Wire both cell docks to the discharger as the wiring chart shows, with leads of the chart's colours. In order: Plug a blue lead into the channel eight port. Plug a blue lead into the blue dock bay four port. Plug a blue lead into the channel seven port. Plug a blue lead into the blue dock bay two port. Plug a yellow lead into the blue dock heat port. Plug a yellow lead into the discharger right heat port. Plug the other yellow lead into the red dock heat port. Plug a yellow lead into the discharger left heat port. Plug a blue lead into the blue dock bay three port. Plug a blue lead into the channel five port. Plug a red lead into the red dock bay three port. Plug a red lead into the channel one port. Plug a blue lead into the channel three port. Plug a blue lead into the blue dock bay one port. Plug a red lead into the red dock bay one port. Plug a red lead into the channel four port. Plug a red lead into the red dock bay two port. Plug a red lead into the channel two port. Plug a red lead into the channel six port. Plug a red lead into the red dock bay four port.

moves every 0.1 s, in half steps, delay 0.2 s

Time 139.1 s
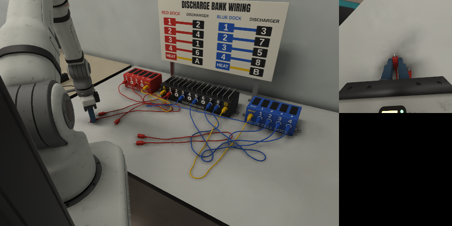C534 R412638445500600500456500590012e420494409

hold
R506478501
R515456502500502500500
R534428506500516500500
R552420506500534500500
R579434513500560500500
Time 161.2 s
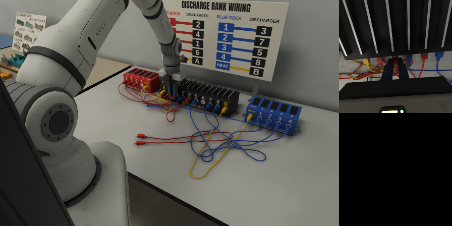C534 R497630472500600500583500445012e472505411

R510500515
R510500518
R512500519
hold
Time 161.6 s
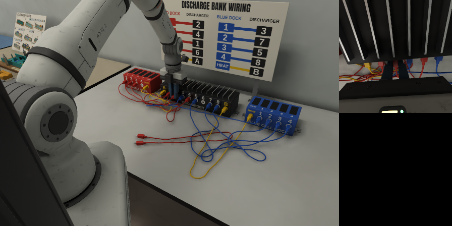C534 R499630474499600499583500445012e472507412

hold
R502500504
R498500499
hold
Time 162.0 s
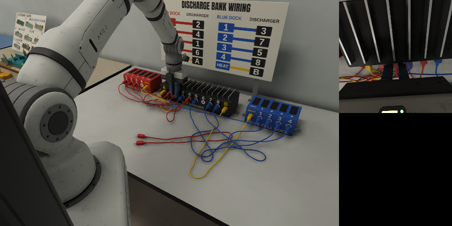C534 R499630475499600499584500445012e473508413

hold
R499500497500500500514
hold
hold
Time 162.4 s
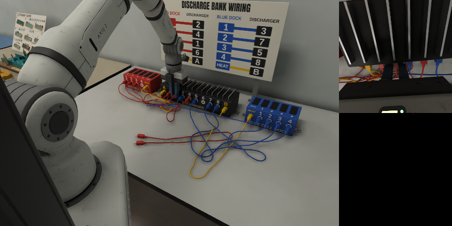C534 R499630475500600500583500445012e472507412

R498498499
R498496499
R498480496
R495462490500498500500
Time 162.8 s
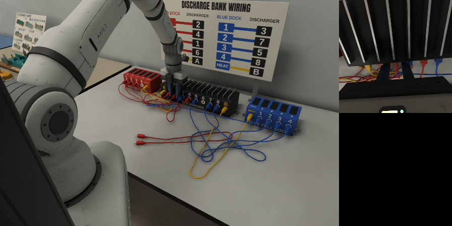C534 R499630474500600500583500445026e472506412

R483450471500492500500
R472454450500482500500
R459474428500450500500
R452496413499418502500
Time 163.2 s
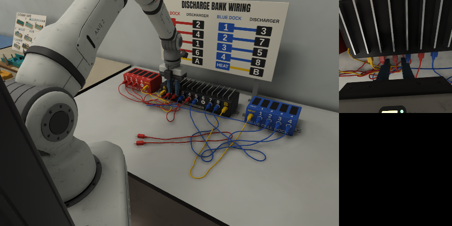C534 R497623470500600500585500448026e470497407

R448508405499400502500
R448510405500394500500
R448510405500392500500
R448512405499390502500
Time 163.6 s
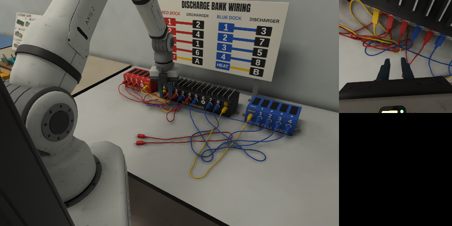C534 R487621453500600500600500502026e465487400

R449512406499392502500
R449510406500392500500
R448510408500398500500
R451510412500410500500
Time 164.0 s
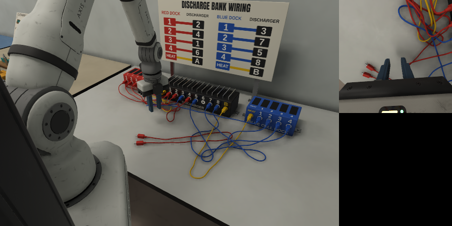C534 R477624434500600500571500570026e462480395

R461508430500440500500
R473504448499470502500
R486502473
hold
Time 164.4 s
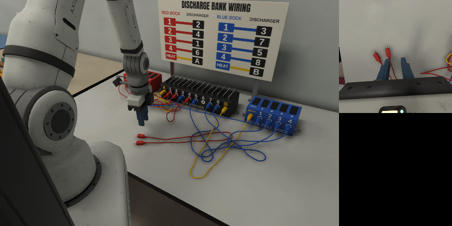C534 R467625418500600501525499597026e459477392

hold
hold
R500514500
R498530499
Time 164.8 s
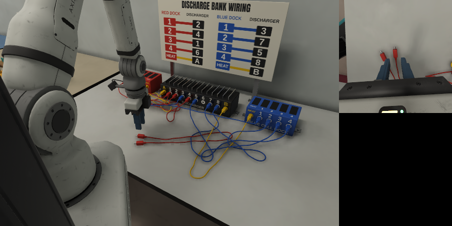C534 R466625415499600500523500597026e459476392

R497548501
R497556501501498498500
R498550499
R498534499
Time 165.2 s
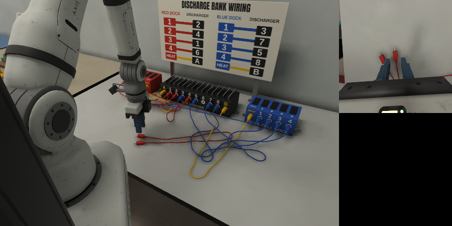C534 R466632415499600500523500597026e460483399

R500516500
hold
hold
R500500500500500500474
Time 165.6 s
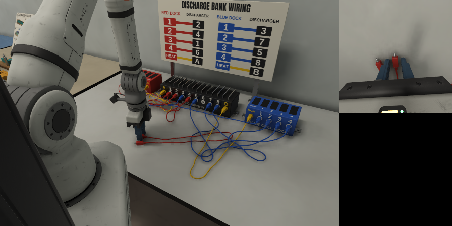C534 R466638415500600500523500597026e461487402

hold
hold
hold
hold
hold
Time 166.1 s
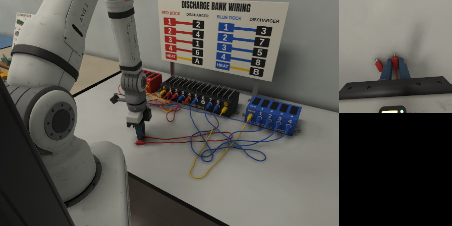C534 R466638415500600500523500597012e461487402

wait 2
R506480501
R510460506500504500500
R524434514500518500500
R538424523500536500500
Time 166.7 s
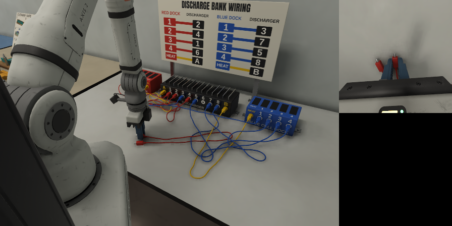C534 R467636416500600500523500597012e461484399

R561434535500564500500
R578456545497586501500
R591480555497598501500
R596494558498602499500
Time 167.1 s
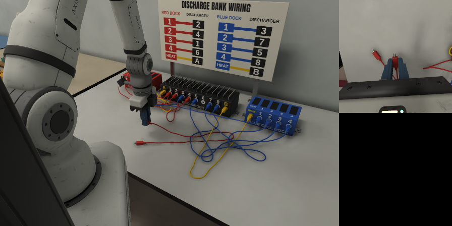C534 R476623421500600500553500585012e464477390

R597500556501602498500
R597502556501602498500
R594502557501602498500
R594502557498600499500
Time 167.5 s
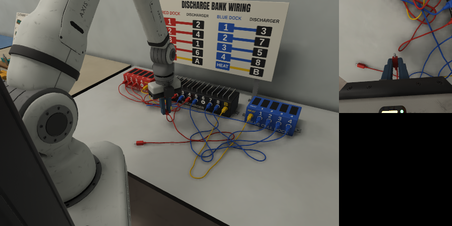C534 R495622433499600500595501530012e473483392

R594500557498596499500
R592502556501584498500
R579516550501556498500
R563530543501526498500
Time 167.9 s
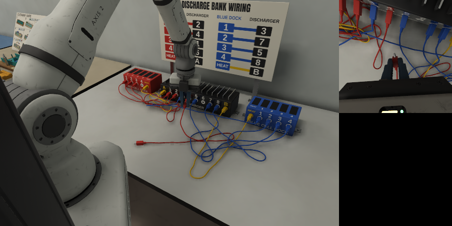C534 R514622444499600499593500462012e482492396

R538538530500508500500
R517534518
R504520505
R502506501
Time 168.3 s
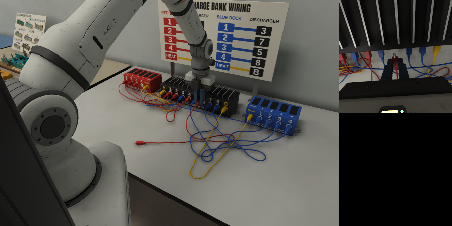C534 R525628452499600499584500446012e488502401

hold
hold
R501500503
R503500507
R505502510
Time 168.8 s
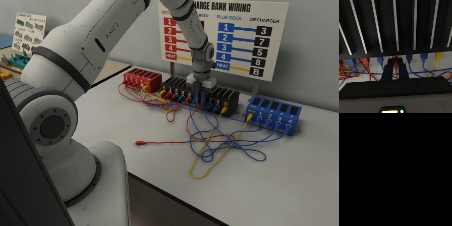C534 R526630453500600500584500446012e488503401

R507500511
R508498514
R510498515
R510498518
